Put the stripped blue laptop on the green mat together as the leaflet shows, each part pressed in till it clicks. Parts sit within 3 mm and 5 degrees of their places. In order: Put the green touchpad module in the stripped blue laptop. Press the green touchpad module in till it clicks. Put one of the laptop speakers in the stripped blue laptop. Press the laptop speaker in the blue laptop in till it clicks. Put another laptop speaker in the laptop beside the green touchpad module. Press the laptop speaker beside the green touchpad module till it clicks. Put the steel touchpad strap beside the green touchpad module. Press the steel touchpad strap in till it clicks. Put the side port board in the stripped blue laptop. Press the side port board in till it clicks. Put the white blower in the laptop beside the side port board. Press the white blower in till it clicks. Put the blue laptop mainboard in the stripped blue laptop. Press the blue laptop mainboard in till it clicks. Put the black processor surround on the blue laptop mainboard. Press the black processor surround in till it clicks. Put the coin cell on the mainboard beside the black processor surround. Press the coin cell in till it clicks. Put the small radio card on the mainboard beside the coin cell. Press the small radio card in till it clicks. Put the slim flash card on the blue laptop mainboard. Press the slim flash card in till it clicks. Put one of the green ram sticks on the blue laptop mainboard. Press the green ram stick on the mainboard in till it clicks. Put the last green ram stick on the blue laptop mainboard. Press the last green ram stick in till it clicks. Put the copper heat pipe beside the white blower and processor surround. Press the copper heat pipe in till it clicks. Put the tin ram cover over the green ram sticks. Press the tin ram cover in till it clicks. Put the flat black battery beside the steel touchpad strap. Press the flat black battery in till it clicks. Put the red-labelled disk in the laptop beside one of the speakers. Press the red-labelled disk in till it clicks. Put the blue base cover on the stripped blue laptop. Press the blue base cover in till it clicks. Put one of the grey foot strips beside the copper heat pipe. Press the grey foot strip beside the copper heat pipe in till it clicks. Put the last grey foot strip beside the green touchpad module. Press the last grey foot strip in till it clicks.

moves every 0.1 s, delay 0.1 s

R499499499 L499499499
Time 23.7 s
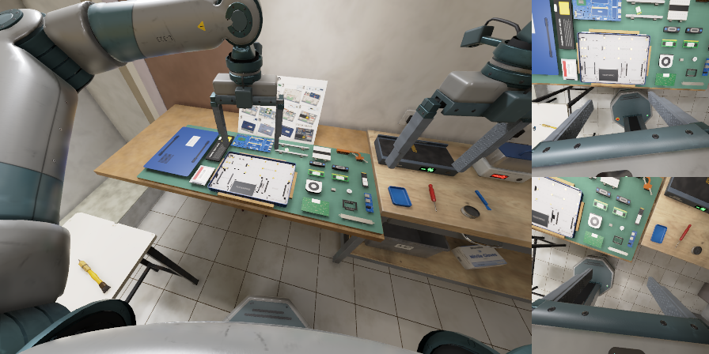C549 R584565316500600500600500492128e653512268 L489576347500600500600500493128e406520336

B503504499
B510513497
B519525495
B527535493
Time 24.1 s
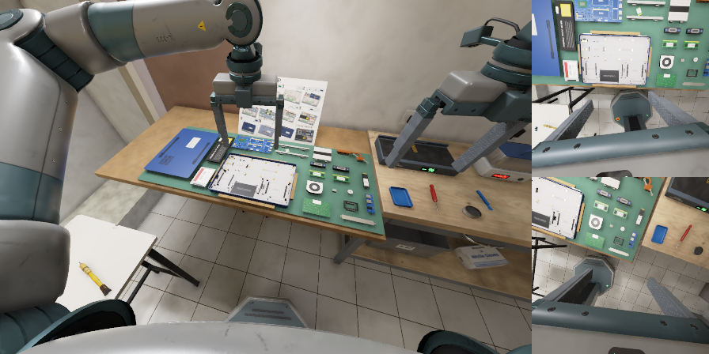C549 R583565316499600500600501492128e650512270 L489576348499600500600501492128e404520338

B532542492
B535545491
B533544491
B529537492
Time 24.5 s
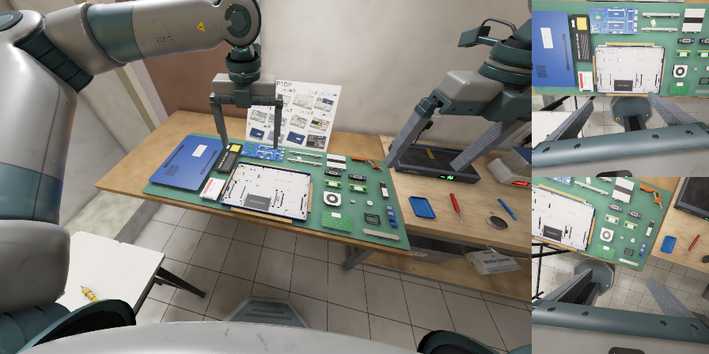C550 R584565316500600499600500492128e653512268 L490577347500600500600500493128e407520335

B521528494
B513516497
hold
hold
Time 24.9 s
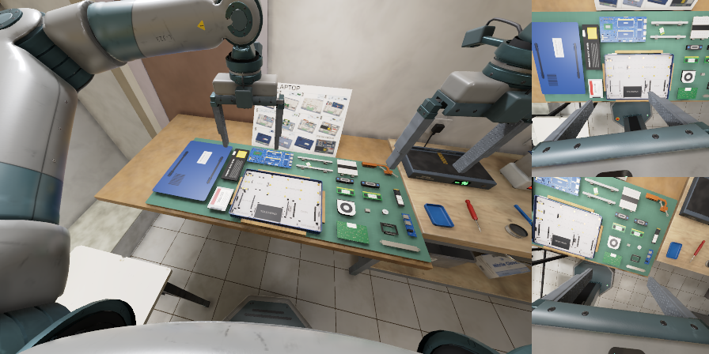C550 R584565315500600500600500492128e654512267 L490576346500600500600500493128e407519335

hold
hold
hold
hold
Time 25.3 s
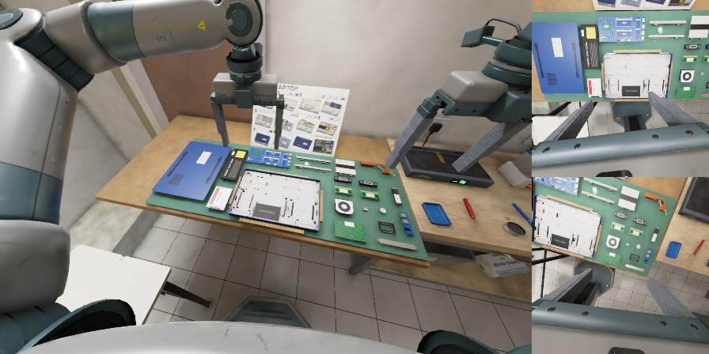C549 R584565316500600500600500492128e652512269 L489576347500600500600500493128e405520337

hold
hold
hold
R498509499500501500500 L490505502500495500500
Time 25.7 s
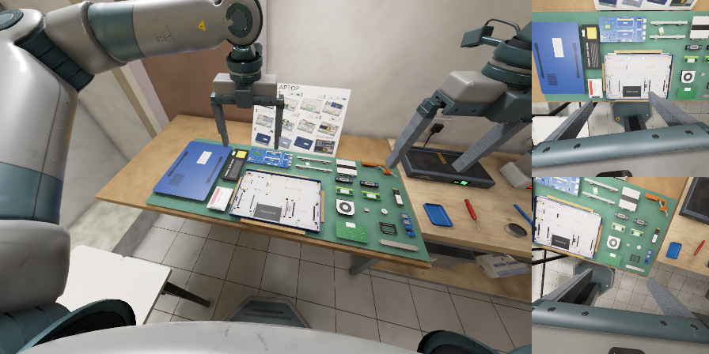C549 R584565316500600500600500492128e653512268 L490576347500600500600500493128e406520336

R495521501 L478511507500489500500
R492534502500502500500 L466518511500483500500
R490543503500503500500 L459521513500479500500
R489552503500504500500e499516514 L456523514500477500500
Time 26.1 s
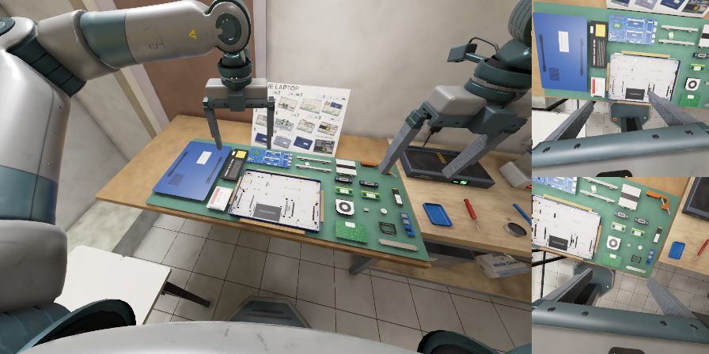C549 R582572316500600500600500491128e653514270 L483580349500600500600500505128e401522335

R489558503500504500495e498518517 L455524514500476500493
R488561503501504500500e497519519 L454525515501475500500
R488562503501504500497e495522522 L454525515501475500487
R488563504501504500500e495524523 L454525515500475500500
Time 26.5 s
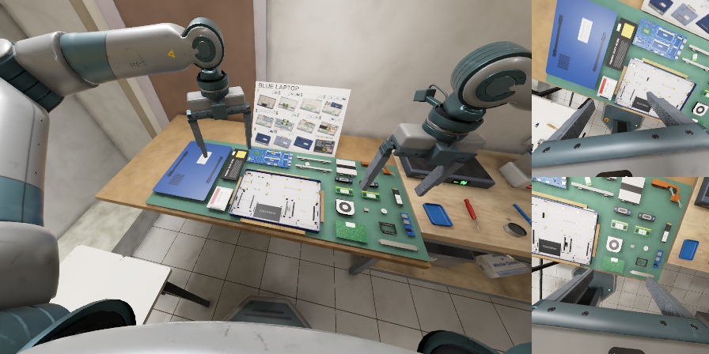C549 R579594318500600500599500486120e652521276 L467589355500600500594500535112e386528329

R488563504501504500496e494526524 L454525515500475500490
R488562504501504500500e494527524 L454525515500475500500
R489559503501504501497e491526523 L454525515501476500491
R491554502500503501500 L454525515500476500500
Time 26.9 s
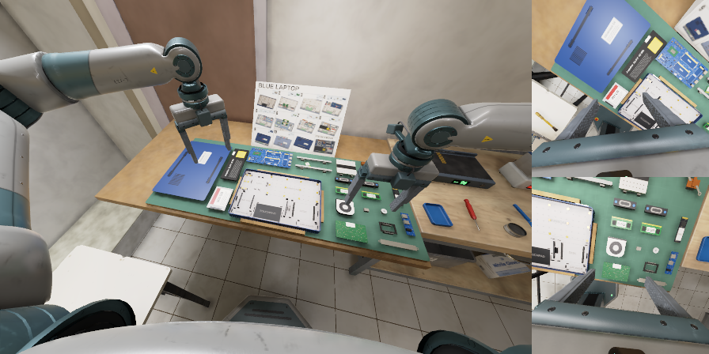C549 R575615320500600500598500481113e650529284 L452598360500600500580500560093e376534323

R493548501500503500500 L454525515500476500490
R495541501 L454524515500475501500
R497534500501501500500 L454525514501475501493e481512484
R498527500 L454525515501475501500e482511484
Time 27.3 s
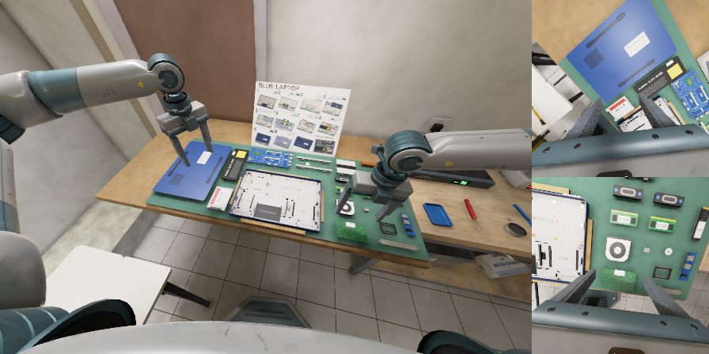C549 R573629320500600500598500479113e648537289 L438606366500600500561500579076e368539317

R499520499 L455524514501476500500e483510484
R500512499 L456524515501476500500
R500505499 L457523514500477500500
L461521512500479500500
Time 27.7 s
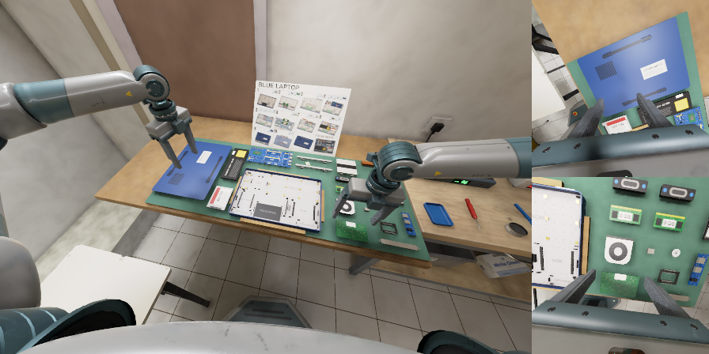C549 R573633320500600500598500479113e648539290 L423613371500600500537500593076e362541311

L467517511500482500500
L478511507501488501500
hold
hold
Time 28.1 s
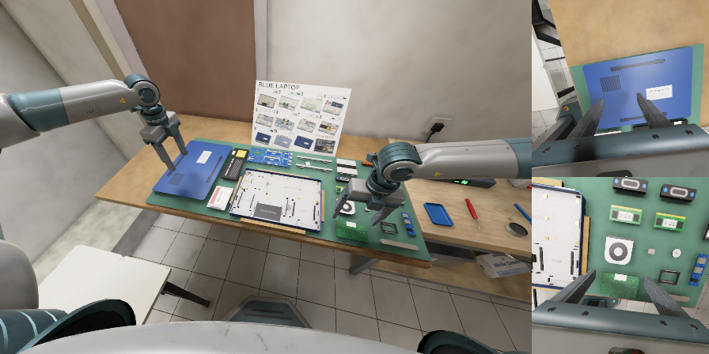C549 R573634320500600500598500479113e648539290 L415618374500600500522500597076e360544309

hold
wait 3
L501498498
R500499499
hold
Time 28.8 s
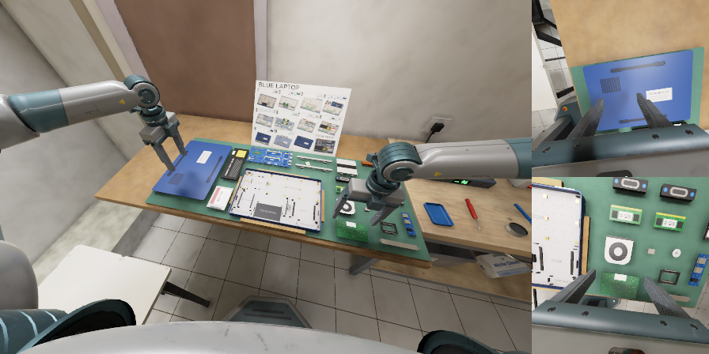C549 R573634320500600500598500479113e648539290 L415618374500600500521500598076e359544309

L500498499
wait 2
R500506498
R501513498
R501517498e497508505
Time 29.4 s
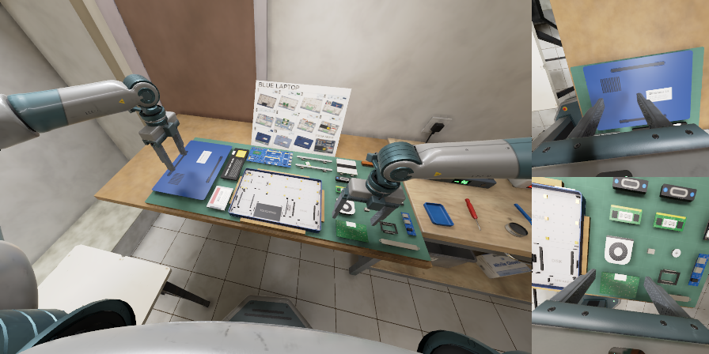C549 R573634320500600500598500479113e648540290 L415618374500600500521500598076e359544309

R501516499e497507505
R500511499
R500506499
R500502499
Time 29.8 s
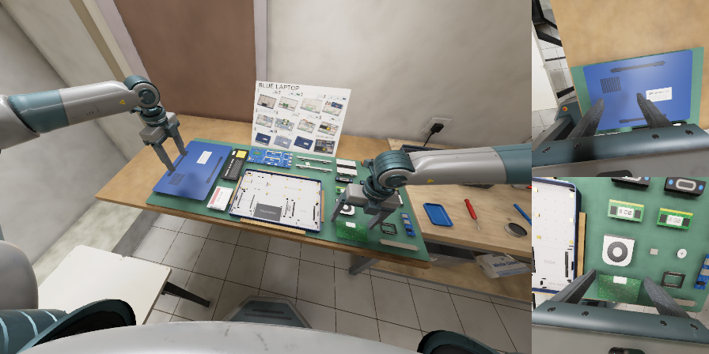C549 R573640320500600500598500479113e648543291 L415619374500600500521500598076e359544309

hold
hold
R500500499500500500484
hold
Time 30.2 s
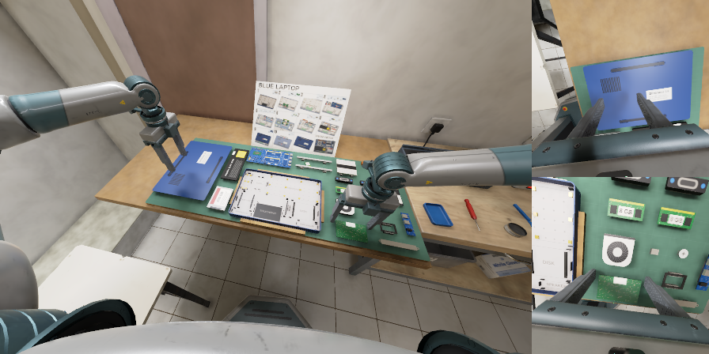C549 R573641320500600500598500479113e648543291 L415619374500600500521500598076e359544309

hold
R500499499
R500493499
R500482499500500500497
R494470501
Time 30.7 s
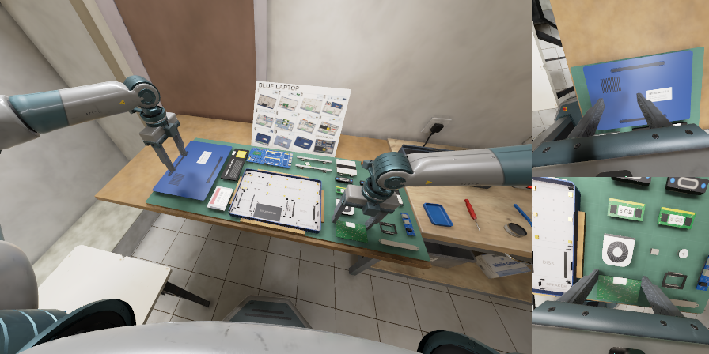C549 R573640320500600500598500479099e648542291 L415619374500600500521500598076e359544309

R484462503
R469464507e479477525
R453472511e462479542
R441483515e450484553
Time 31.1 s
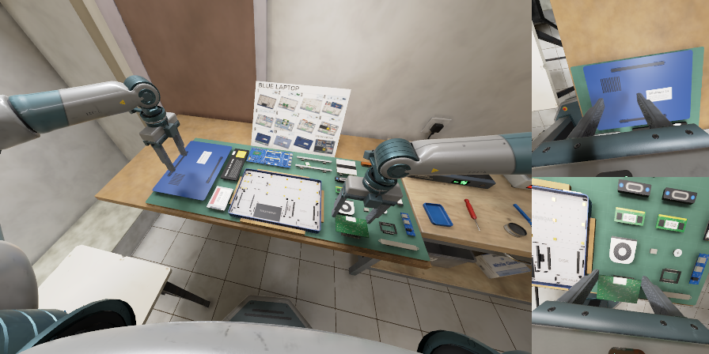C549 R567629322500600500598500479099e642535297 L414618374499600500521500598076e359544309

R434491516e443490556
R431496516e439496554
R431498516e436499550
R431499516e436501545
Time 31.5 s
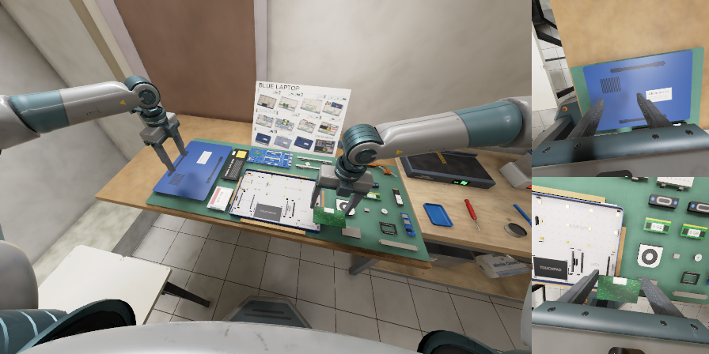C549 R547626327501600500598499479099e623533314 L415619374500600500521500598076e360544308

R431499516e435502540
R432500516e435504535
R433500516e437504530
R437502515e441506525
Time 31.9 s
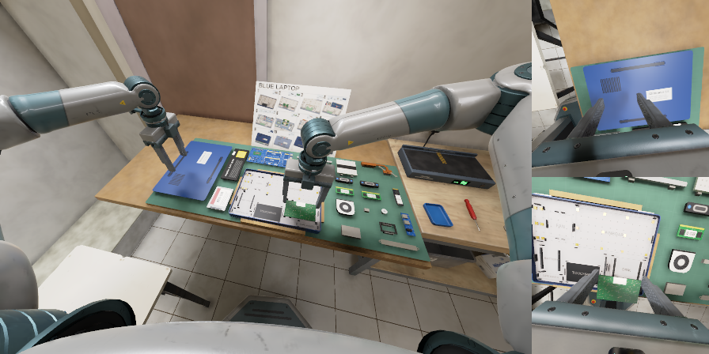C549 R524626333501600500598499479099e602533327 L415619373500600500521500598076e360544308

R443506513e446508520
R455513510
R468520507
R481523504
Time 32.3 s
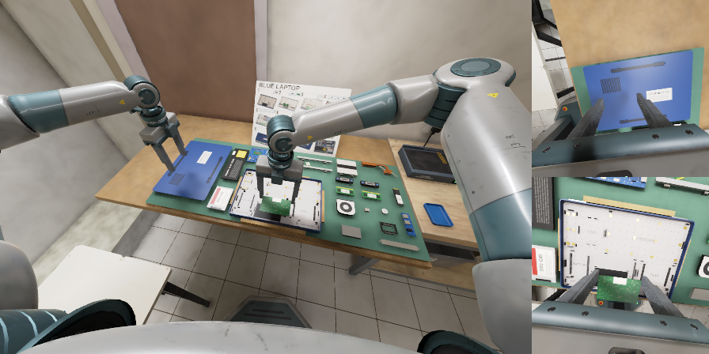C549 R507628337501600500598499479099e586536333 L415618373500600500521500598076e360544308

R491522502
R497516500
R500509499
hold
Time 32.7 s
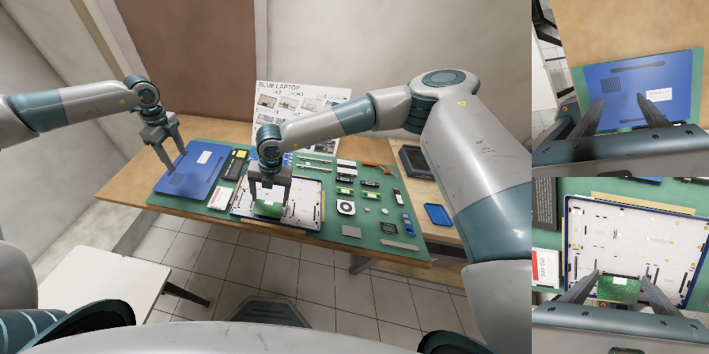C549 R503635338500600500598500479099e583540334 L415618373500600500521500598076e360544308

hold
hold
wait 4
R502499499
hold
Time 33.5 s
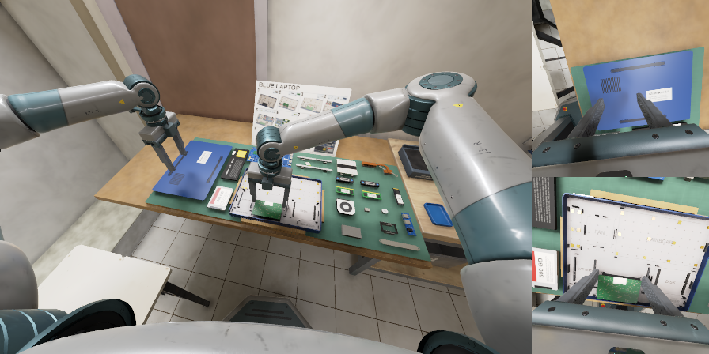C549 R503636338500600500598500479099e583540334 L415618373500600500521500598076e360544308

hold
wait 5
R501503498
R502506497
R502509497
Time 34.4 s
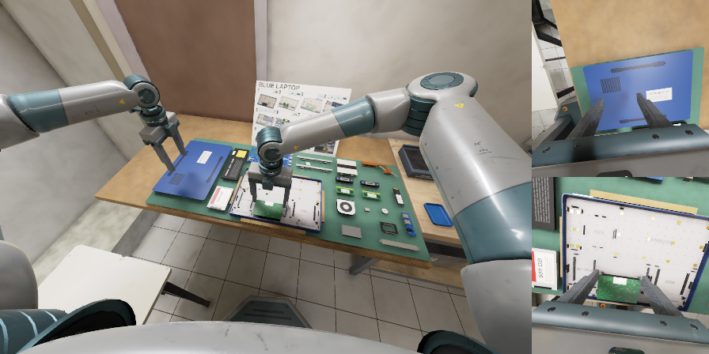C549 R503636338500600500598500479099e584541334 L415618373500600500521500598076e360544308

R502508498
R501506499
R501504499
hold
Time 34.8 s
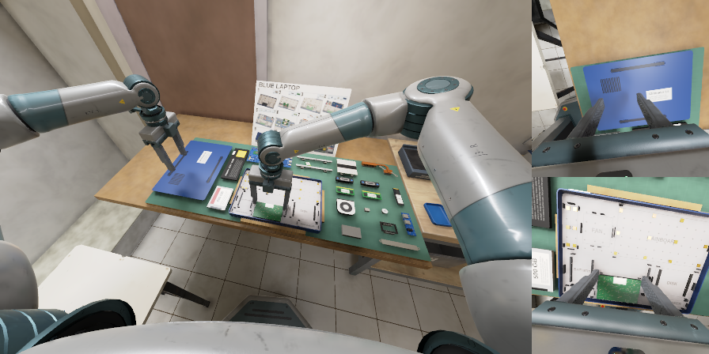C549 R504639338500600500598500479099e584543334 L415618373500600500521500598076e360544308

R501501499500500501503
hold
R501499499
R501496499500500500500
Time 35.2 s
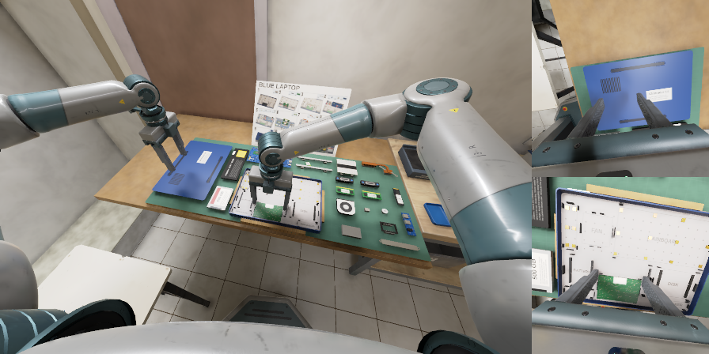C549 R504639338500600500598500478102e584543334 L415618373500600500521500598076e360544308

R501493499
hold
R501494497500500500470
R499497490
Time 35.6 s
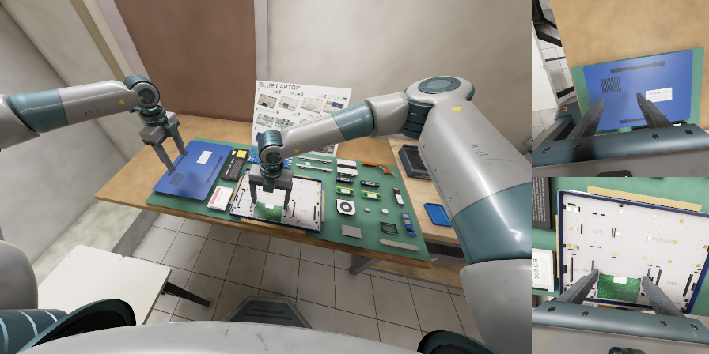C549 R504638338500600500598500478099e584542334 L415618373500600500521500598076e360544308

R497498483
R496499478
R496500479
R498503484
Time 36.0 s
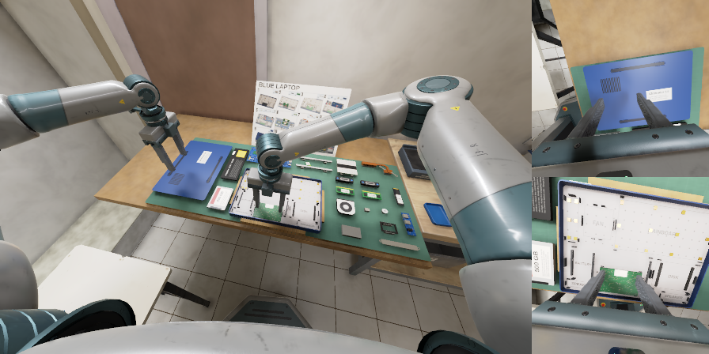C549 R502638332500600500598500478072e583542334 L415618373500600500521500598076e360544308

R499507491
R501510496
R501512498
R501515499
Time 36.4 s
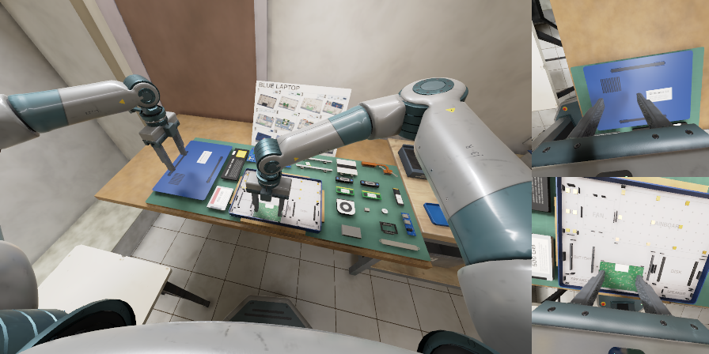C549 R502639331500600500598500478072e582543334 L415618374500600500521500598076e360544309

R501518499
R501518498
hold
hold
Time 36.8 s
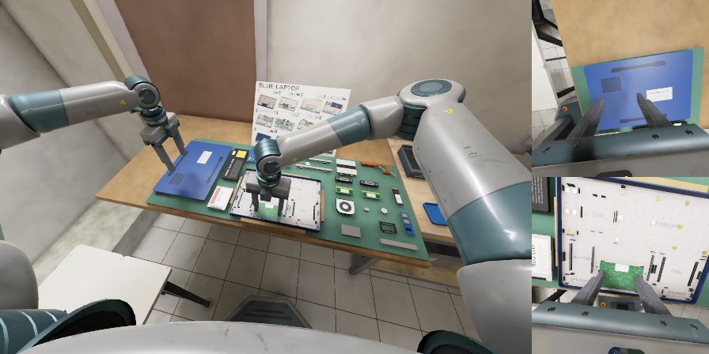C549 R502639332500600501598500478072e582544335 L415618374500600500521500598076e360544310

hold
hold
R501506498499501500500e499502501
R502494499499504500500e502494499 Le500499501
R504478500500511500500e506484498
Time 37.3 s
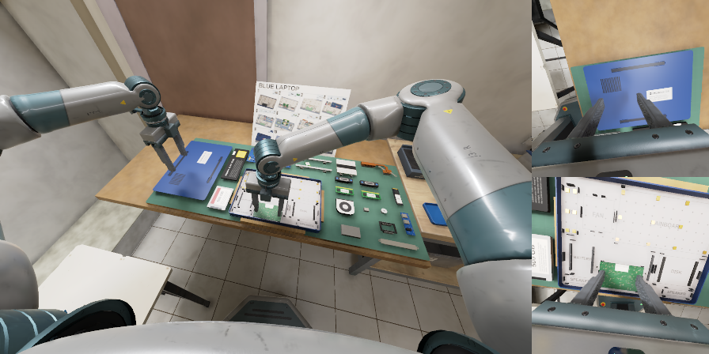C549 R502640331500600500597500478072e582544335 L415620374500600500521500598076e360544309

R509464502500518500500e514475495
R519456506501523501500
R530462510500524500500
R539474516500525500500
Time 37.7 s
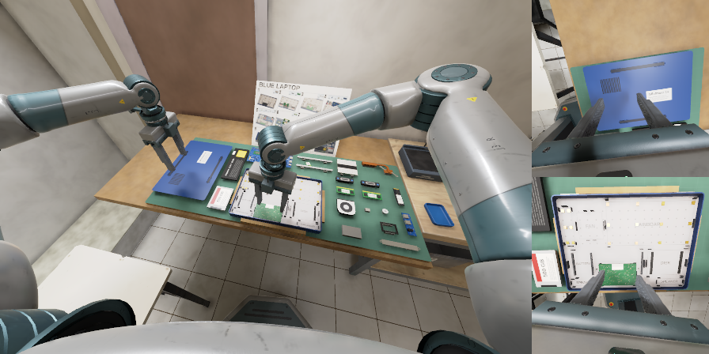C549 R507628333500600500590500457072e588535332 L415618373500600500521500598076e360543308

R544484520500525500495
R546493521500525500500
R548497521500525500492
R548498521500525500500
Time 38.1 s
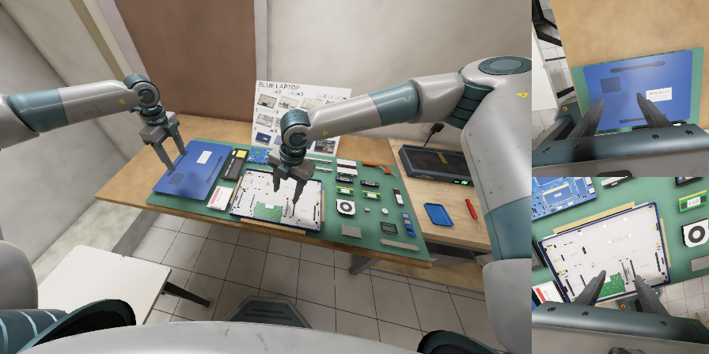C549 R521624339500600500575500433061e602533327 L415618373500600500521500598076e360544308

R549499521500525500495e537498482
R549499522500525500500e534498482
R549500522500525500494e532500482
R549500522500525500500
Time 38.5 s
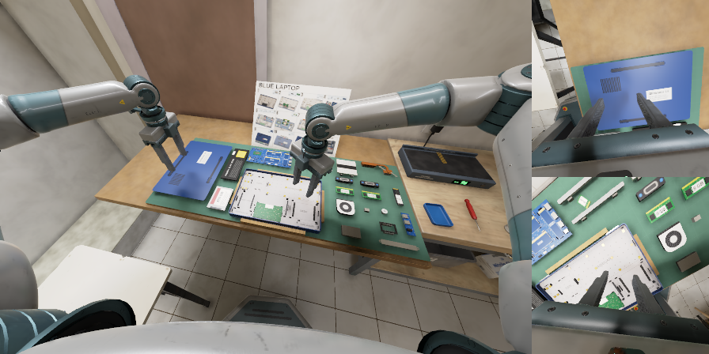C549 R536624347499600500553500415050e614533321 L415619373500600500521500598076e360544308

R549500521500525500494
R549500521500525499500
R549500521500525499495
R548500521500525499500
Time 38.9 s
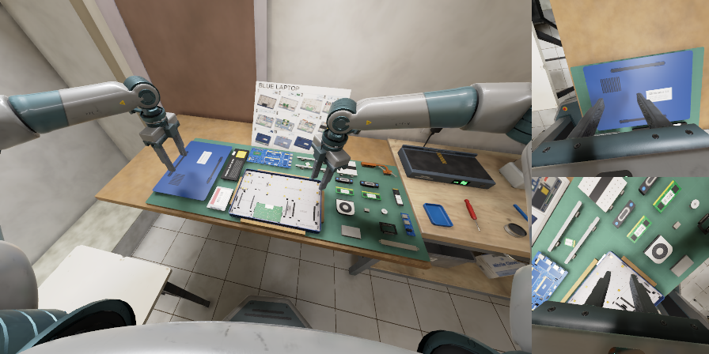C549 R552625354500600500527500404039e624534314 L415619373500600500521500598076e359544308

R548500521500525500494
R548500522501525500500
R549501522501525500500e516501486
R547504521501524500500e514503488
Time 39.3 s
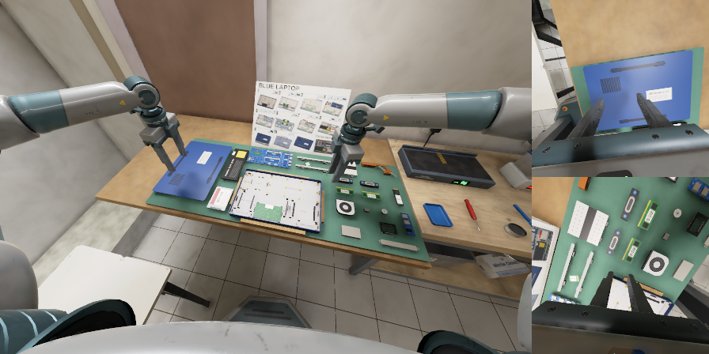C549 R567625361499600500499500400033e631535309 L415619373500600500521500598076e359544308

R544508520500522500500
R536515515500515499500
R526521510
R515521505
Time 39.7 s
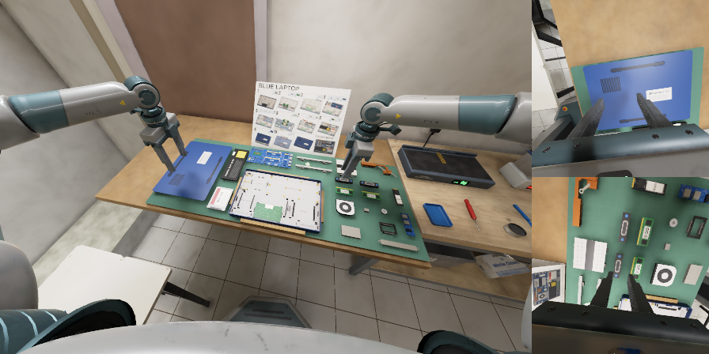C549 R580629367500600499480499402033e634538306 L415619373500600500521500598076e359544308

R507519502
R502512500
hold
hold
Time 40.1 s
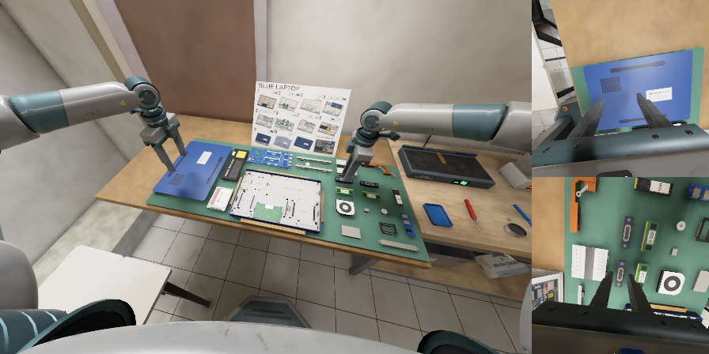C549 R581634368500600500479500402033e634540306 L415619373500600500521500598076e359544308

R500500499
hold
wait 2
R500505499
R500511498
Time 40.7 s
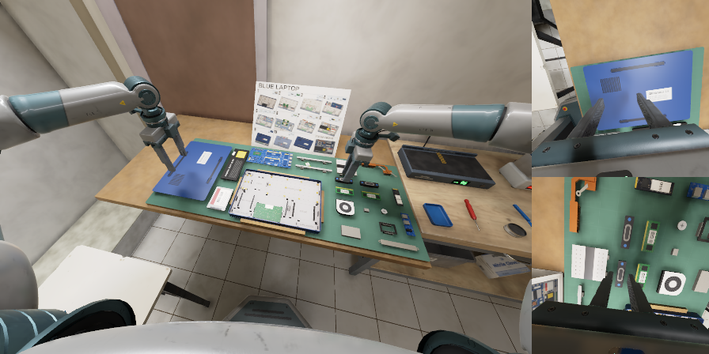C549 R581635368500600500479500402033e634541306 L415619373500600500521500598076e359544308

R501514498
R501512499
R501507499
R500503499
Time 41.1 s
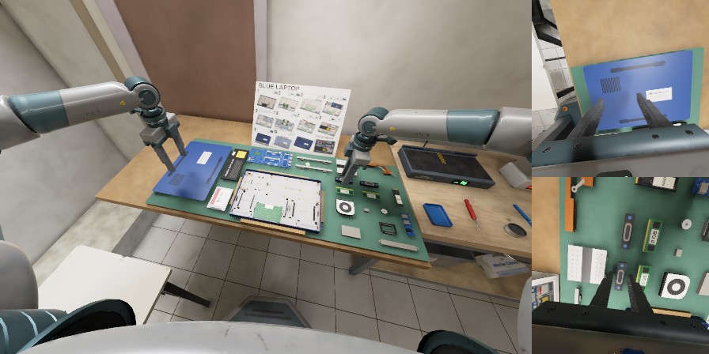C549 R581639368500600500479500402033e634543307 L415619373500600500521500598076e359544308

R500501499
R500500499500500501484
hold
hold
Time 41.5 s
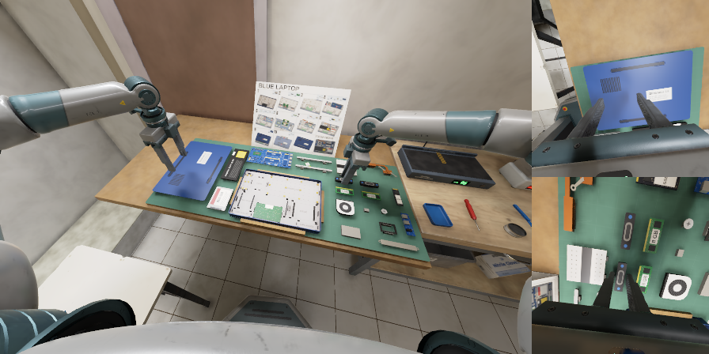C549 R581639368500600500479500402019e634543307 L415619373500600500521500598076e359544308

R500499499500500500497
R500497499
R500487498
R498476496
R490467487498500500500
